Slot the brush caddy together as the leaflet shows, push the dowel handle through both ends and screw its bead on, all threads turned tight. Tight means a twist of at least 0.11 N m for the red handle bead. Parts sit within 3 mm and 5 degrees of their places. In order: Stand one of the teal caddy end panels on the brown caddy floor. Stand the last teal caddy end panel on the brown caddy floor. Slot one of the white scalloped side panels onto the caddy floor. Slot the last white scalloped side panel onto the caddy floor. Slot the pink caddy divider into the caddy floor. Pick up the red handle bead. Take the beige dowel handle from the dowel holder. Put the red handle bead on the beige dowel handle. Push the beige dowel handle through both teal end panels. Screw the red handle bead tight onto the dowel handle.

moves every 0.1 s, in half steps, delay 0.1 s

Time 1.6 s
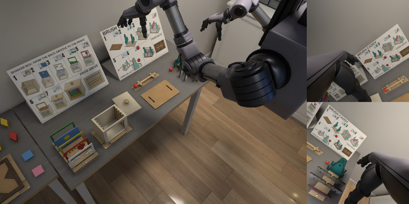C552 R588686513500600500431500572096t515488623i526605624m505606625r484606622l460602603e677672479 L487653466500600500569500428096t515512623i526395624m505394625r484394622l460398603e551659416

hold
R500494500 L500494500
R500482500e500482500 L500482500e500482500
R500466500e500464500 L500464500e500464500
R500452500e501456502 L500452500e498454501
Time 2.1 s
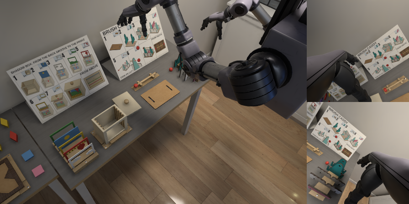C552 R588683513500600500431500572096t515488623i526605624m505606625r484606622l460602603e677671479 L487650466500600500569500428096t515512623i526395624m505394625r484394622l460398603e551657416

R500450500e497456505 L500450500e497454503
R500454500e499458502 L500456500e498458501
R500460500e500460500 L500462500e500460500
R500466500e499462498 L500466500e502462499
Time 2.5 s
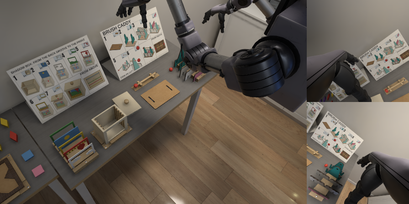C552 R588673513500600500431500572096t515488623i526605624m505606625r484606622l460602603e676661480 L487640466500600500569500428096t515512623i526395624m505394625r484394622l460398603e550648417

R500474500e502466493 L500472500e503466497
R500486500e502480493 L500486500e503482497
hold
hold
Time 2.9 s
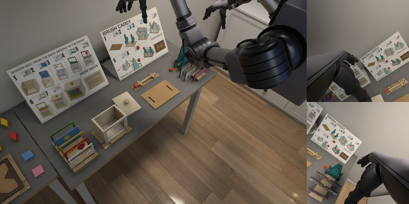C552 R588668513500600500431500572096t515488623i526605624m505606625r484606622l460602603e677654478 L487635466500600500569500428096t515512623i526395624m505394625r484394622l460398603e551641416

hold
hold
L494514487
L486530473
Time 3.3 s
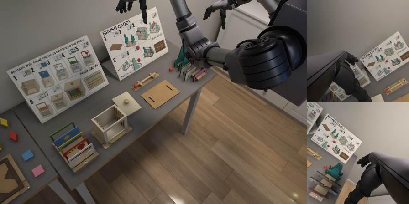C552 R588668513500600500431500572096t515488623i526605624m505606625r484606622l460602603e677654479 L487635466500600500569500428096t515512623i526395624m505394625r484394622l460398603e551641416

L477548457
L472560446
L468568438
L467570435
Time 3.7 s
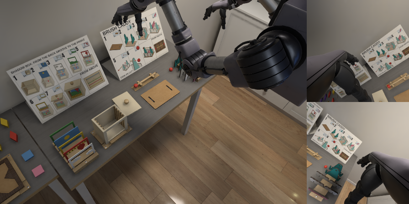C552 R588668513500600500431500572096t515488623i526605624m505606625r484606622l460602603e677654479 L482647456500600500569500428096t515512623i526395624m505394625r484394622l460398603e549649409

L467570435
L467572435
L467572435
L467572435
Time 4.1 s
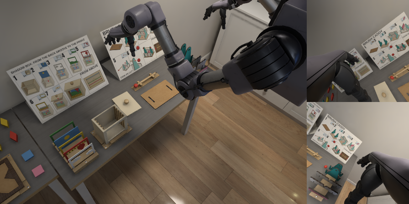C552 R588668513500600500431500572096t515488623i526605624m505606625r484606622l460602603e677654479 L475663441500600500569500428096t515512623i526395624m505394625r484394622l460398603e544662392

L467570436
L468570438
L470568438
L474558445
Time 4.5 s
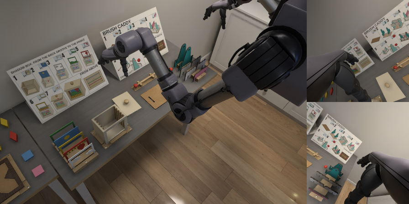C552 R588668513500600500431500572096t515488623i526605624m505606625r484606622l460602603e677654479 L468678427501600500569500428096t515512623i526395624m505394625r484394622l460398603e539670371

L478544460
L484532471
L492516486
hold
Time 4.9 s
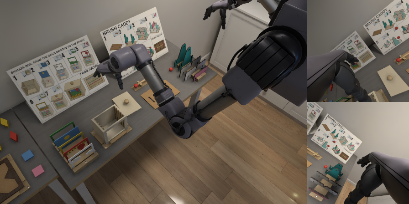C552 R588668513500600500431500572096t515488623i526605624m505606625r484606622l460602603e677654479 L463687419501600500569500428096t515512623i526395624m505394625r484394622l460398603e537672356

hold
hold
hold
R498500499499500502500
R490500494496500507500
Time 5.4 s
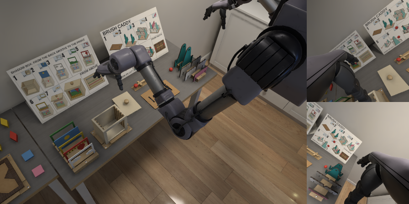C552 R588668513500600500431500572096t515488623i526605624m505606625r484606622l460602603e677654479 L463687419500600500569500428096t515512623i526395624m505394625r484394622l460398603e537672355

R481500491491502513500
R470498483487504518500
R462496477480506526500
R455492473474508534500
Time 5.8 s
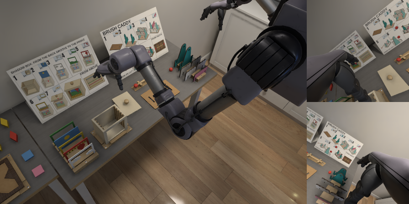C552 R582668509488599492432498573096t515488623i526605624m505606625r484606622l460602603e676655478 L463687419500600500569500428096t515512623i526395624m505394625r484394622l460398603e537672355

R448486471468510542500
R444478470462512548500
R442468471455516552500
R443456477445522557500
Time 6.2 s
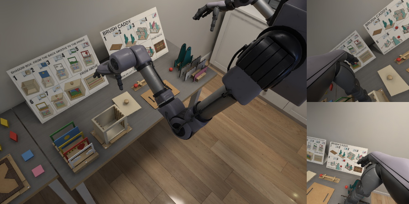C552 R570664502456585469439497580096t515488623i526605624m505606625r484606622l460602603e675658474 L463687419500600500569500428096t515512623i526395624m505394625r484394622l460398603e537672355

R448444486436526562500
R457436502429528566500
R469432521422534570500
R485432544412538571500
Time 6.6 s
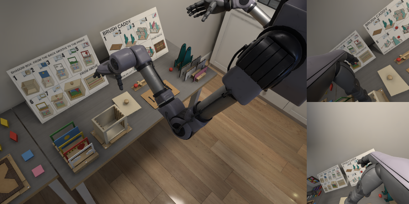C552 R557648500419533452454515588096t515488623i526605624m505606625r484606622l460602603e674662469 L463687419500600500569500428096t515512623i526395624m505394625r484394622l460398603e537672355

R508440566406540572500
R531456595399546576500
R554484616395550578500
R578514628391552579500
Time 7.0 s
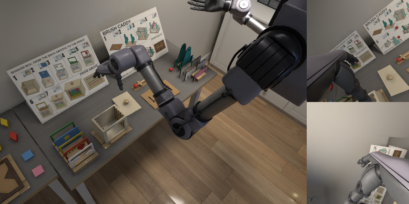C552 R561634518411457485462555575096t515488623i526605624m505606625r484606622l460602603e673667461 L463687419500600500569500428096t515512623i526395624m505394625r484394622l460398603e537672355

R602542631389554584500
R618568624388556590500
R628592605388558596500
R629614582392562601500
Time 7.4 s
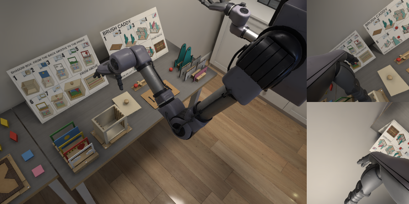C552 R585643549461435565440572536096t515488623i526605624m505606625r484606622l460602603e671671453 L463687419500600500569500428096t515512623i526395624m505394625r484394622l460398603e537672355

R624634556395564605500
R604636529403564604500
R575620508413558595500
R546592500423552586500 L500500500
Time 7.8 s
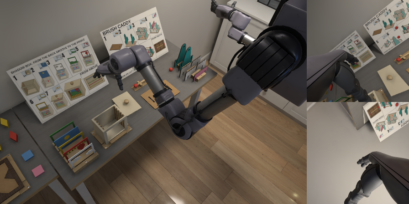C552 R613674561530500595410534528096t515488623i526605624m505606625r484606622l460602603e669673448 L463687419500600500569500428096t515512623i526395624m505394625r484394622l460398603e537672355

R519560501433544577500
R498534501442536568500
R486516496449530560500
R478508490451526553500
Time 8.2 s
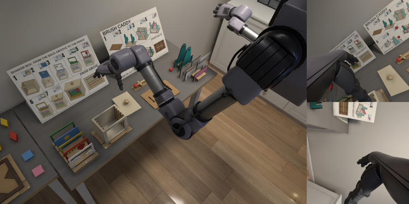C552 R617689560538563568412501548096t515488623i526605624m505606625r484606622l460602603e668672453 L463687419500600500569500428096t515512623i526395624m505394625r484394622l460398603e537672355

R473504485455522546500
R472500481457518539500
R471494479458516535500
R473490479463512529500
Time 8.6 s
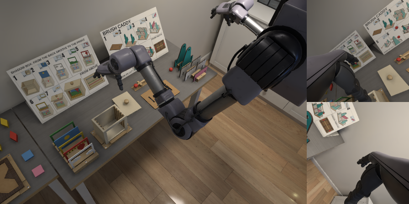C552 R610691555520591536423493563096t515488623i526605624m505606625r484606622l460602603e668668461 L463687419500600500569500428096t515512623i526395624m505394625r484394622l460398603e537672355

R474490476465510524500
R478490475470508519500
R482490480475506515500
R485492483479506512500
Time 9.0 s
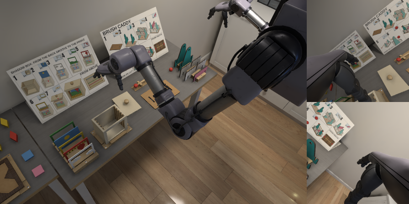C552 R604689549506599511429496570096t515488623i526605624m505606625r484606622l460602603e669665467 L463687419500600500569500428096t515512623i526395624m505394625r484394622l460398603e537672355

R490492486484504509500
R493494490489502505500
hold
R498498501
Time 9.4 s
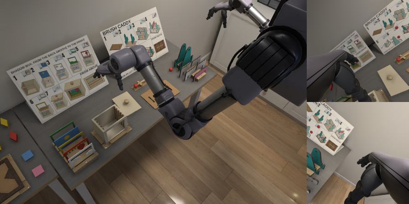C552 R602688545500600500431500572096t515488623i526605624m505606625r484606622l460602603e669664469 L463687419500600500569500428096t515512623i526395624m505394625r484394622l460398603e537672355

hold
R500500500
hold
B499502501
B497509505
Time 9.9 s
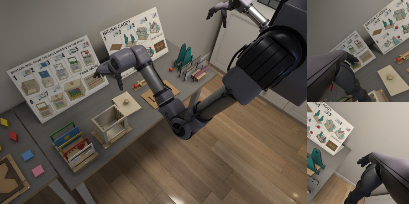C552 R602688546500600500431500572096t515488623i526605624m505606625r484606622l460602603e669664469 L463687419500600500569500428096t515512623i526395624m505394625r484394622l460398603e537672355

B494520512
B490532520
B486542526
B483551531
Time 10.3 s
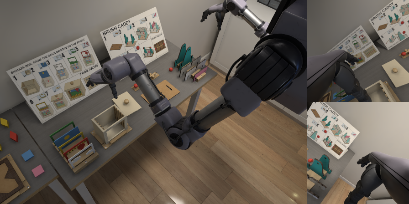C552 R589687535500600500427500569096t515488623i526605624m505606625r484606622l460602603e662664464 L457687403500600500572500431096t515512623i526395624m505394625r484394622l460398603e534672345

B481556534
B480558535
B479559536
B480557535
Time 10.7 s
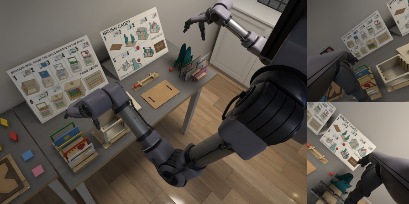C552 R561687508501600500421500561096t515488623i526605624m505606625r484606622l460602603e642664445 L444687362500600500579500439096t515512623i526395624m505394625r484394622l460398603e527672314

B482552533
B485546528
B488537523
B491527517
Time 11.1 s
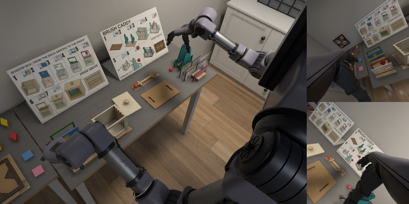C552 R539688480501600500415500553096t515488623i526605624m505606625r484606622l460602603e624664425 L436687324500600500585500447096t515512623i526395624m505394625r484394622l460398603e523672283

B495516510
hold
hold
hold
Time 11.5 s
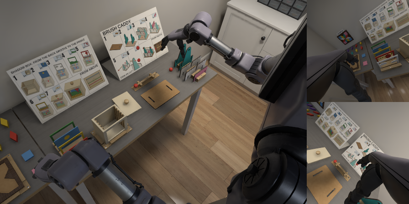C552 R533688473500600500414500551096t515488623i526605624m505606625r484606622l460602603e619664418 L434687314500600500586500449096t515512623i526395624m505394625r484394622l460398603e522672272

hold
hold
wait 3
Rr501484501l501495502
Rr504456492l506472506
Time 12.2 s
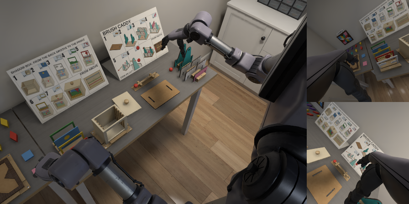C552 R534688473500600500414500551096t515488623i526605624m505606625r484606622l460602603e619664418 L434687314500600500586500449096t515512623i526395624m505394625r484394622l460398603e522672273

Rr505439464l512444490
Rr503454448l511444461
Rr501481459l506469454
Rl501494471
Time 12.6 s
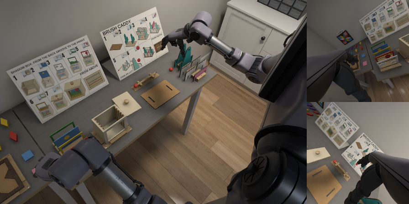C552 R534688473500600500414500551096t515488623i526605624m505606625r489542587l472544592e619664418 L434687314500600500586500449096t515512623i526395624m505394625r484394622l460398603e522672272

Rr500501493l500501489
Rt500501500i500499500m500499500l500500496
R504502507t500504501i500496501m500495500
R507506517500502500500t500507501i499493501m500492500
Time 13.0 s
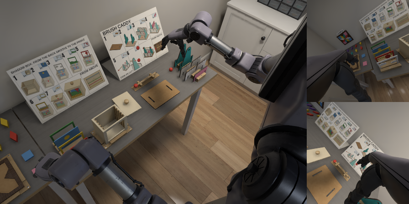C552 R534688473500600500414500551096t515488623i526605625m505606625r489540567l473537561e619664418 L434687314500600500586500449096t515512623i526395624m505394625r484394622l460398603e522672272

R510508520500504500500t500509501i499491501m500490500
R510506520501504502500t500510500i499490500m500490500
R512508528501504502500t500511500i499490500m500490500
R517512537501506502500t500511500i499490500m500490500
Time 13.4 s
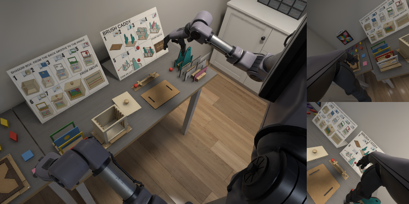C552 R535689477500600500415500553081t515499624i525594626m505595625r489540567l473537560e621662420 L434687314500600500586500449096t515512623i526395624m505394625r484394622l460398603e522672272

R517514539501506502500t500511500i499490500m500489500
R517514539502506499500t500511500i499490500m500489500
R518514541502506501500t500511500i499490500m500489500
R518514543501506502500t500510500i499490500m500489500
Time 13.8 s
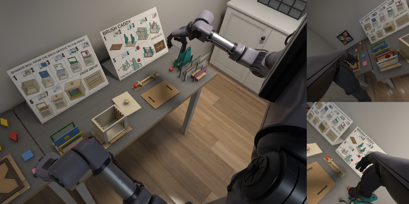C552 R539692486499600501417499556054t515512624i524581626m505581625r489540567l473537560e623659423 L434687314500600500586500449096t515512623i526395624m505394625r484394622l460398603e522672272

R521514546501508502500t500510500i499489500m500489500
R519514545502508501500t500509500i499493500m500495500
R520516542502506501500t500505500i499493500m500495500
R520516542501506502500t500503500m500496500
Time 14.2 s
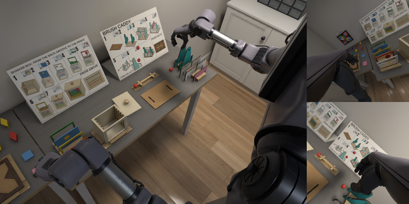C552 R543695496498600502420498561029t515525624i522568626m505568625r489540567l473537560e624657426 L434687314500600500586500449096t515512623i526395624m505394625r484394622l460398603e522672272

R521514544502506501500t500501500m500499500
R519514545502508501500t500509498i500495498m500496498r500500498l500500498
R521514544501508502500t500502500i500500499m500499500r500500499l500500499
R521514544501506502500t500502500i500499500m500498500
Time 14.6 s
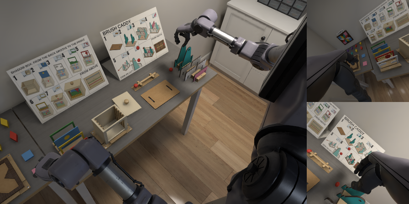C552 R548698505497600502424496564020t515529624i522563625m505565625r489540566l473537559e623654429 L434687314500600500586500449096t515512623i526395624m505394625r484394622l460398603e522672272

R519514545502506501500t500497501i500503501m500501501r500500501l500500501
R518516543502508499500t500499500
R517516539502506499500
R516518533502506501500
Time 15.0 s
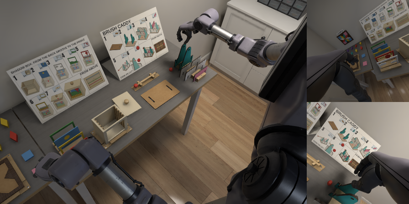C552 R552702515496600503427495568019t515530624i522564625m505564625r489540566l473537559e619652432 L434687314500600500586500449096t515512623i526395624m505394625r484394622l460398603e522672272

R513520530
R512520528500504500500
R508518521500504500500
R505518509
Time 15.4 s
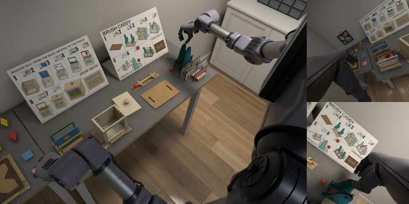C552 R555706522496600503429495571020t515530624i522565626m505565625r489540566l473537560e614650434 L434687314500600500586500449096t515512623i526395624m505394625r484394622l460398603e522672272

R502522501
R501520502
R499518502
R500518500
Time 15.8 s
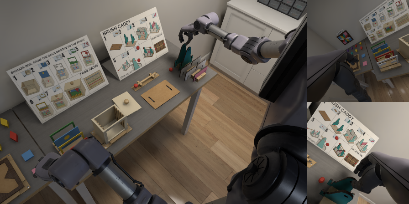C552 R556710524495600503430494571020t515530624i522565626m505565625r489540566l473537560e611650434 L434687314500600500586500449096t515512623i526395624m505394625r484394622l460398603e522672273

R500518500
R500516500
R500508500
hold
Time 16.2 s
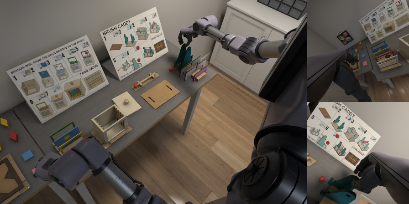C552 R556714524495600503430494571020t515530624i522565626m505565625r489540566l473537560e609650434 L434687314500600500586500449096t515512623i526395624m505394625r484394622l460398603e522672273

R500500500
hold
Ri500498500m500499500
Rt500504500i500495500m500495500
Ri499494500
Ri499494500m500495500
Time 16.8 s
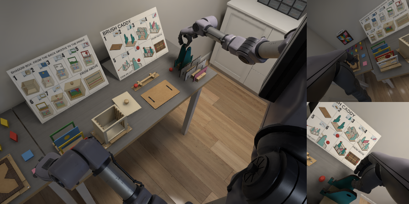C552 R556714524496600504430494571017t515530624i522562626m505563625r489540566l473537560e609651433 L434687314500600500586500449096t515512623i526395624m505394625r484394622l460398603e522672272

Rt500503501i499494500m500495500
Rt500503501i499494500m500495500
Rt500504500i499494500m500495500
Rt500507499m500494499
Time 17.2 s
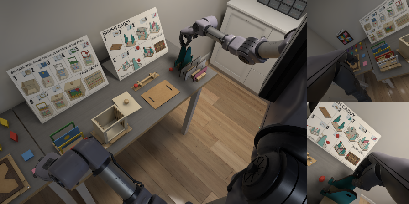C552 R556714524496600504430494571006t515535625i521555626m505556626r489540566l473537560e609651433 L434687314500600500586500449096t515512623i526395624m505394625r484394622l460398603e522672272

Rt500510497i500494497m500497498r500500499l500500499
Rt502520492i499489495m500493495r500500497l500500498
Rt504530486i499484492m500488492l500500497
R500482500r500500497
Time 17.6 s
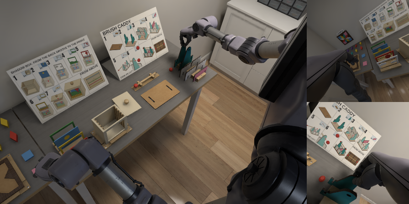C552 R556714524496600504430494571001t515537625i521553626m505554625r489540565l473537559e609651433 L434687314500600500586500449096t515512623i526395624m505394625r484394622l460398603e522672272

R499460498i499482492m500487493r500500497l500500498
R488448489l500500498
R469450471r500500497l500500498
R448462450l500500498
